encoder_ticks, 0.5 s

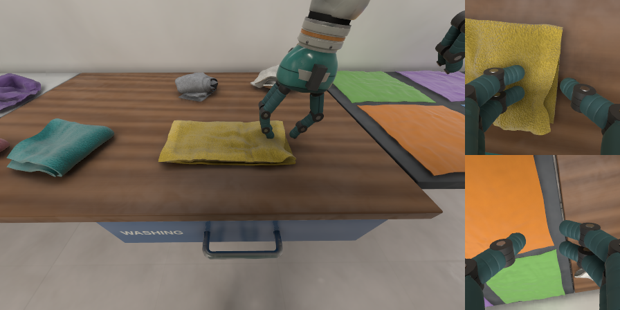R joints 80 89 -73 111 89 -71 -38, 463 -358 961, 20 0 -98, 16 99 4, 33, tips 0 -26 146, 12 24 147, -12 24 147. L joints 95 4 -85 54 -94 83 -20, 464 -103 831, 0 12 -99, 0 -99 -12, 35, tips 0 27 146, 12 -25 147, -12 -26 147. Torso joints 478. Base. Head 0 45. Camera 189 0 1033, 71 0 -71, 0 -100 0
2964,3057,1213,3308,3065,1240,1610,33,0,-26,146,12,24,147,-12,24,147,3123,2089,1079,2660,983,2989,1819,35,0,27,146,12,-25,147,-12,-26,147,478,0,0,2048,2049,2560

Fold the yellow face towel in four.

2964,3057,1213,3308,3065,1240,1610,33,0,-25,146,12,24,147,-12,24,147,3116,2083,1075,2650,979,2981,1816,35,0,27,146,12,-26,147,-12,-26,147,478,0,0,2048,2049,2560
